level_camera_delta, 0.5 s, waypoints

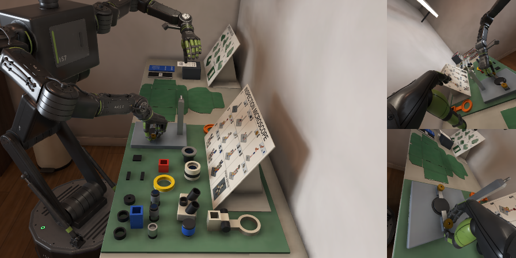R -119 722 1055, 0 100 -1, 59 1 81, 27, tips 15 27 123, 23 71 125, 6 67 124, -10 41 57, -22 41 52. L 7 504 1376, 10 87 -49, -18 50 85, 96, tips 15 12 123, 21 -106 124, 4 -106 125, -13 -107 122, -28 -104 102. Base. Camera 778, 3 54 84, 100 -6 0

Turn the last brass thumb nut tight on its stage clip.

R497499502502431501476t502518495i499488497m500492498r500499505l501498504 L499499500 B500500500
